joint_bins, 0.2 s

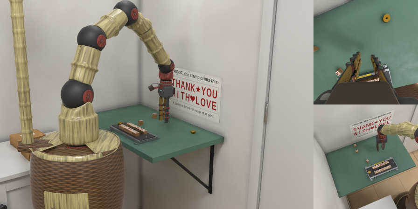R joints 32 23 31 82 1 43 32, 550 -323 75, 0 1 -100, -91 -42 -1, 35. Torso joints 257. Camera -1448 -416 723, 96 7 -28, 7 -100 1

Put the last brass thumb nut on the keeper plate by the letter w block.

141 139 123 115 126 136 36 67 128
